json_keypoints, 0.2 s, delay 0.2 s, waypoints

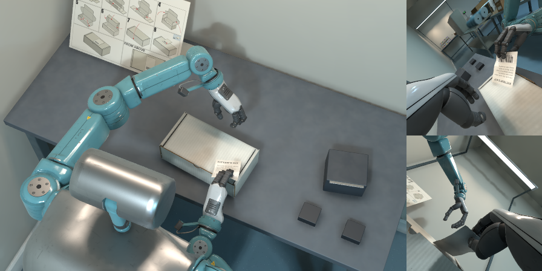R 449 -80 932, 92 9 -39, 39 4 92, 0, tips 17 46 118, 20 55 122, 4 61 122. L 606 2 964, 0 0 -100, 4 100 0, 31, tips 15 -24 124, 21 -69 125, 4 -70 125. Base. Camera -263 -436 2454, 45 27 -85, 50 -87 -1
{"right": {"points": [339.1, -91.2, 979.2, 445.0, -80.7, 922.9, 452.8, -79.8, 941.3], "thumb": [16.6, 45.6, 118.0], "index": [20.2, 55.4, 121.8], "middle": [4.5, 60.8, 122.1]}, "left": {"points": [606.1, 2.0, 1084.4, 606.9, 27.4, 964.4, 604.7, -23.1, 964.4], "thumb": [14.7, -23.8, 124.3], "index": [21.1, -69.0, 125.2], "middle": [4.0, -69.7, 125.4]}, "base": [0.0, 0.0, 0.000]}

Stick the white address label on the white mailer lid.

{"right": {"points": [340.2, -97.6, 976.8, 443.4, -81.0, 917.1, 451.8, -79.6, 935.4], "thumb": [18.5, 59.2, 113.0], "index": [20.1, 40.7, 117.3], "middle": [4.4, 54.2, 121.2]}, "left": {"points": [605.9, 2.0, 1083.5, 606.9, 27.1, 963.6, 604.4, -22.6, 963.5], "thumb": [14.7, -23.1, 124.2], "index": [21.1, -68.9, 125.2], "middle": [4.0, -69.8, 125.3]}, "base": [0.1, -0.2, 0.000]}
